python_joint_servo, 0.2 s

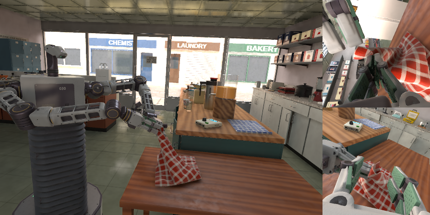R joints 77 -12 -72 55 -90 37 -22, 625 394 986, 19 88 -43, 97 -23 -4, 65. L joints 22 101 -49 117 -78 -21 102, 608 452 927, 95 -27 -13, -23 -37 -90, 2. Torso joints 228. Camera 1437 -129 1295, -80 56 -21, 56 83 5
right.servo_j([1.350, -0.211, -1.260, 0.956, -1.569, 0.651, -0.386])
right.gripper.move(0.065)
left.servo_j([0.390, 1.759, -0.859, 2.037, -1.368, -0.374, 1.777])
left.gripper.move(0.002)
torso.move(0.228)

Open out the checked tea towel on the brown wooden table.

right.servo_j([1.356, -0.223, -1.255, 0.935, -1.561, 0.656, -0.299])
left.servo_j([0.390, 1.759, -0.858, 2.037, -1.369, -0.374, 1.777])
left.gripper.move(0.000)
